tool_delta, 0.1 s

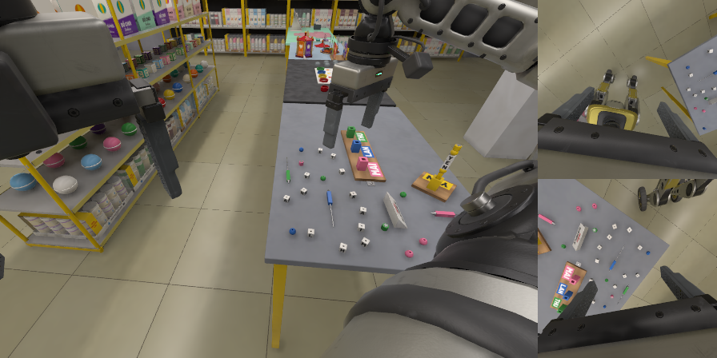R 155 212 392, 0 100 0, -78 0 -63, 110. L -134 133 114, 0 100 0, 78 0 63, 110. Base. Camera 501, 0 65 76, 100 0 0

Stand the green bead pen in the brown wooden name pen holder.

R500500500500500500500 L500500500500500500500 B498500526
